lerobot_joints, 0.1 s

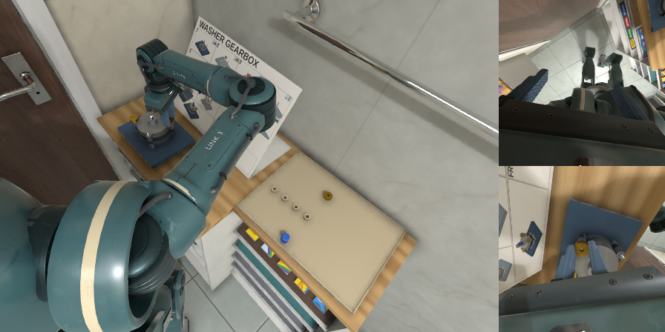R joints 93 34 -100 86 -88 82 -19, 518 -161 89, 1 0 -100, -95 32 -1, 23. L joints 166 54 -110 110 -33 115 -119, 241 243 453, 0 0 -100, 0 -100 0, 110. Torso joints 373. Base. Camera -56 -344 679, 57 -7 -82, -2 -100 8
{"right_j1.pos": 92.8, "right_j2.pos": 33.5, "right_j3.pos": -99.7, "right_j4.pos": 86.5, "right_j5.pos": -87.6, "right_j6.pos": 81.8, "right_j7.pos": -18.8, "right_grip.pos": 21, "left_j1.pos": 166.5, "left_j2.pos": 54.0, "left_j3.pos": -110.3, "left_j4.pos": 109.6, "left_j5.pos": -32.9, "left_j6.pos": 115.3, "left_j7.pos": -119.0, "left_grip.pos": 100, "t1.pos": 372.8, "forward.pos": 0.0, "left.pos": 0.0, "turn_left.pos": 0.0}

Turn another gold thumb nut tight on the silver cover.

{"right_j1.pos": 93.5, "right_j2.pos": 33.7, "right_j3.pos": -100.7, "right_j4.pos": 87.0, "right_j5.pos": -87.5, "right_j6.pos": 80.9, "right_j7.pos": 9.5, "right_grip.pos": 12, "left_j1.pos": 166.5, "left_j2.pos": 54.0, "left_j3.pos": -110.3, "left_j4.pos": 109.6, "left_j5.pos": -32.9, "left_j6.pos": 115.2, "left_j7.pos": -119.0, "left_grip.pos": 100, "t1.pos": 373.0, "forward.pos": 0.0, "left.pos": 0.0, "turn_left.pos": 0.0}
